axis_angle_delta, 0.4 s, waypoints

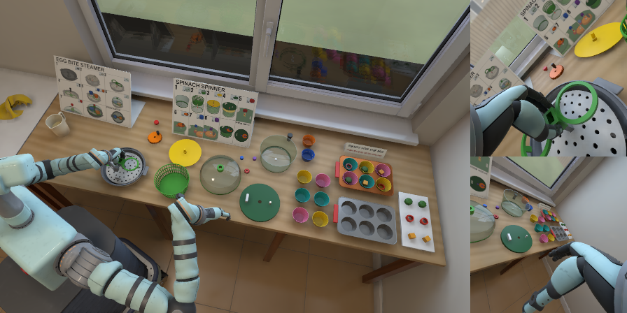R 421 -431 281, 0 0 -100, 77 -64 0, 81, tips 13 -10 103, 18 89 104, 3 90 105. L 449 143 87, 1 -1 -100, -93 -37 -1, 26, tips 12 -19 104, 18 -57 105, 4 -58 105. Base. Camera 144 -679 1354, 44 27 -86, 57 -82 3

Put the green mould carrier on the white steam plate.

right position: 0.0 0.0 0.0; rotation: -0.14 -0.74 0.65 0.5; thumb: 0.0 0.0 0.0; index: 0.0 0.0 0.0; middle: 0.0 0.0 0.0
left position: 0.0 0.0 -1.0; gripper: 1.1; thumb: 0.1 -1.6 -0.4; index: 0.0 0.9 -0.3; middle: 0.0 0.5 -0.2
